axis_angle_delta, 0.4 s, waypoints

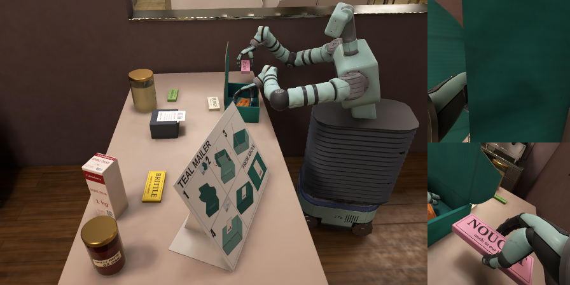R 632 -161 131, -6 34 -94, 97 23 2, 45, tips 13 10 104, 18 68 105, 4 68 105. L 610 102 33, 15 59 -79, -98 20 -4, 67, tips 13 0 105, 17 -80 105, 4 -78 105. Base. Camera 457 1556 851, 17 -79 -59, -98 -20 -1

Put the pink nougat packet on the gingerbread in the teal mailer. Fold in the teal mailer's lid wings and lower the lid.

right position: -0.1 0.5 0.1; gripper: 3.0; thumb: 0.2 1.3 -0.2; index: 0.0 -1.2 -0.2; middle: 0.0 -0.1 0.0
left position: 0.0 -0.1 0.6; rotation: 0.63 -0.23 0.74 0.1; gripper: 7.2; thumb: 0.0 0.3 0.0; index: 0.1 -0.1 0.0; middle: -0.1 -0.4 0.0
base: 0.0 0.0 0.0
